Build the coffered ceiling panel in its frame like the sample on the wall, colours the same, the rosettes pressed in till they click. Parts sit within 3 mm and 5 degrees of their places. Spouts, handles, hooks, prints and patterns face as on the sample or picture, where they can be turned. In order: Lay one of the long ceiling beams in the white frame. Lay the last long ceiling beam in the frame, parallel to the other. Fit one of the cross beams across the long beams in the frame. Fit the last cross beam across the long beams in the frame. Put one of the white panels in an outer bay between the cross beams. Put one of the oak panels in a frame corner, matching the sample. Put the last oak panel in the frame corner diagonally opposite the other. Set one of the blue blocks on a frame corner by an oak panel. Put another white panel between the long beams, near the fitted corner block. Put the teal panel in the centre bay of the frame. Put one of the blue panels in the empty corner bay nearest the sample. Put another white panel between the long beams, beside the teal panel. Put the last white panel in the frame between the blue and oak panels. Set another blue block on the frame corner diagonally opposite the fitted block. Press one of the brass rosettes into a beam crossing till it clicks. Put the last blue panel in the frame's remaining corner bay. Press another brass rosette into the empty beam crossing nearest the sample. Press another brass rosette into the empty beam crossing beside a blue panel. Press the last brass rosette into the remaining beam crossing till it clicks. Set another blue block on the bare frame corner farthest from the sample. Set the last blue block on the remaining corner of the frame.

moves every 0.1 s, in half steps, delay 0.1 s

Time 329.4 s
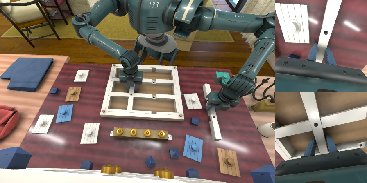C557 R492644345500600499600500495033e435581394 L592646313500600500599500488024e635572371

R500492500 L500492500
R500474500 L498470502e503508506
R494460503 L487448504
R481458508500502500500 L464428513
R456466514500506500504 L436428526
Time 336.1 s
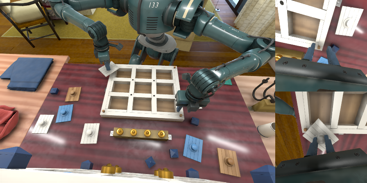C557 R465628371499600500508500400023e408570415 L556630300499600500600501496038e617580344

R618502493500562498500e574488425 L579500405
R620502494500562498500 L579500404
R618504495498558498500 L579500404e477500477
R614510495498550500500 L579502404e467498472
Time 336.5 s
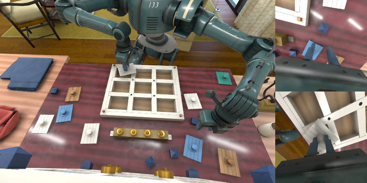C557 R491628370500600501464500407023e425568400 L573630280499600500600501496038e614580342

R596518494500540500500 L575506405e456500464
R561526498500524498500 L568516412
R531528498500512498500 L558524425
R510516499 L539532449
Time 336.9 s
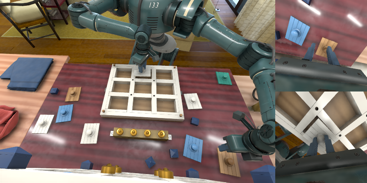C557 R508633369500600501443501418023e437570393 L589632261499600500600501496038e603581334

L522536471
R500500500 L508524487
hold
hold
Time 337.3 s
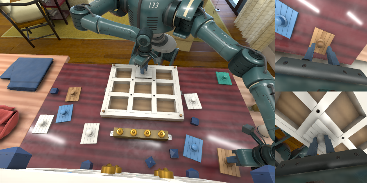C557 R509634369500600501442501419023e437571393 L593638256499600500600501495038e598583331

hold
hold
hold
R498502502498500500500 L498502498
R498504502496500497500 L497506496
